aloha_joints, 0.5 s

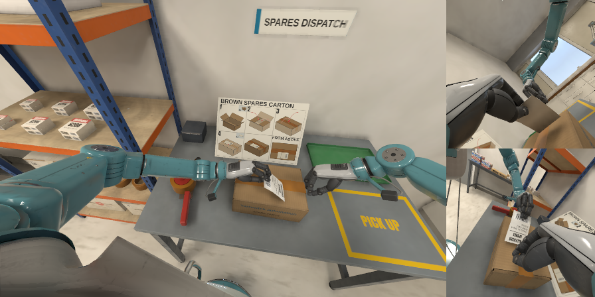R joints 75 38 -89 73 124 -59 -59, 481 -141 170, -22 14 -97, 16 98 10, 0, tips 15 41 123, 21 51 125, 5 49 124. L joints 54 38 -90 84 28 38 27, 460 11 188, 27 -82 -50, -16 48 -86, 0, tips 14 -41 124, 17 -50 125, 4 -52 124. Torso joints 381. Base. Head 22 46. Camera 119 30 658, 64 26 -72, 38 -93 0
[0.940, 0.668, -1.570, 1.462, 0.488, 0.669, 0.475, 0.00, 0.014, -0.041, 0.124, 0.017, -0.050, 0.125, 0.004, -0.052, 0.124, 1.314, 0.668, -1.549, 1.269, 2.169, -1.038, -1.037, 0.00, 0.015, 0.041, 0.123, 0.021, 0.051, 0.125, 0.005, 0.049, 0.124, 0.381, 0.000, 0.000, 0.000, 0.386, 0.804]

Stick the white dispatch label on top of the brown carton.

[0.959, 0.635, -1.604, 1.399, 0.462, 0.720, 0.512, 0.00, 0.014, -0.057, 0.117, 0.020, -0.036, 0.119, 0.004, -0.048, 0.122, 1.315, 0.655, -1.552, 1.280, 2.158, -1.021, -1.014, 0.00, 0.015, 0.043, 0.122, 0.022, 0.050, 0.125, 0.005, 0.049, 0.124, 0.381, 0.000, 0.000, 0.000, 0.383, 0.804]
